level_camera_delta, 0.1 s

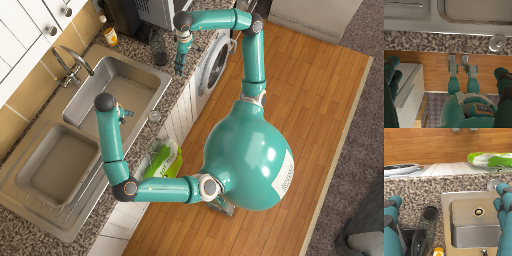R -67 1122 783, 1 100 -1, -46 0 -89, 126, tips 0 -75 146, 12 74 147, -12 74 147. L -331 1160 475, 1 100 -1, 45 0 89, 126, tips 0 75 145, 12 -74 147, -12 -74 147. Camera 2315, -4 93 38, 100 4 0

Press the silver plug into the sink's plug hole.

R500526500500500500500 L500527500500500499500
